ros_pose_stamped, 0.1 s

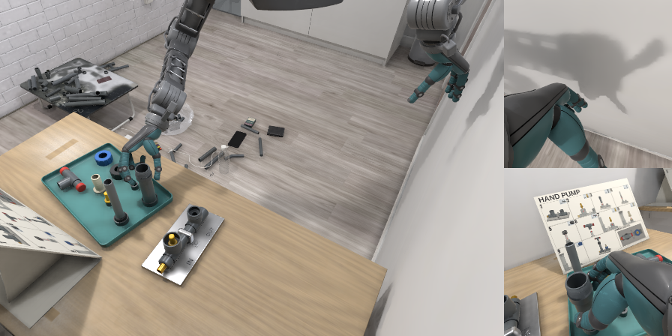R 414 -558 90, 70 1 -72, 2 -100 1, 46, tips 15 16 124, 23 77 126, 6 77 125, -10 40 66. L 557 128 317, -3 -6 -100, -8 -100 6, 96, tips 15 12 123, 21 -106 124, 4 -106 125, -13 -107 122. Base. Camera 1078 -514 766, -66 25 -71, 31 95 5
right_pose: {position: {x: 0.4142, y: -0.5585, z: 0.0905}, orientation: {x: -0.926, y: -0.011, z: -0.376, w: 0.001}}
right_gripper: {position: 0.0459}
right_thumb: {thumb_x: 0.0150, thumb_y: 0.0162, thumb_z: 0.1242}
right_index: {index_x: 0.0235, index_y: 0.0773, index_z: 0.1255}
right_middle: {middle_x: 0.0064, middle_y: 0.0770, middle_z: 0.1252}
right_ring: {ring_x: -0.0098, ring_y: 0.0403, ring_z: 0.0665}
left_pose: {position: {x: 0.5566, y: 0.1284, z: 0.3166}, orientation: {x: 0.999, y: -0.039, z: -0.012, w: 0.029}}
left_gripper: {position: 0.0960}
left_thumb: {thumb_x: 0.0150, thumb_y: 0.0120, thumb_z: 0.1231}
left_index: {index_x: 0.0211, index_y: -0.1057, index_z: 0.1242}
left_middle: {middle_x: 0.0040, middle_y: -0.1062, middle_z: 0.1253}
left_ring: {ring_x: -0.0126, ring_y: -0.1069, ring_z: 0.1215}
base: {forward: 0.0000, left: 0.0000, turn_left: 0.000}

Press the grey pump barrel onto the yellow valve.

right_pose: {position: {x: 0.4163, y: -0.5581, z: 0.0887}, orientation: {x: -0.926, y: -0.011, z: -0.377, w: 0.001}}
right_gripper: {position: 0.0249}
right_thumb: {thumb_x: 0.0150, thumb_y: 0.0274, thumb_z: 0.1242}
right_index: {index_x: 0.0235, index_y: 0.0655, index_z: 0.1255}
right_middle: {middle_x: 0.0064, middle_y: 0.0653, middle_z: 0.1252}
right_ring: {ring_x: -0.0098, ring_y: 0.0403, ring_z: 0.0666}
left_pose: {position: {x: 0.5564, y: 0.1283, z: 0.3166}, orientation: {x: 0.999, y: -0.039, z: -0.012, w: 0.030}}
base: {forward: 0.0000, left: 0.0001, turn_left: 0.000}
